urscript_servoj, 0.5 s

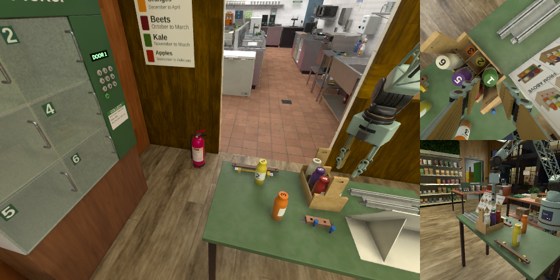R joints 15 36 99 0 44 30, 788 -208 251, 1 0 -100, -71 -70 0, 48. Torso joints 147. Base. Camera 65 232 814, 79 20 -57, 24 -97 0
servoj([0.2674, 0.6357, 1.7266, -0.0020, 0.7727, 0.5282])
rq_move(185)
set_torso([0.147])
set_base([0.000, 0.000, 0.0000])

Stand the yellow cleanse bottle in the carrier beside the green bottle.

servoj([0.1744, 0.6080, 1.7064, -0.0086, 0.8296, 0.7404])
rq_move(170)
set_base([0.000, 0.000, 0.0001])
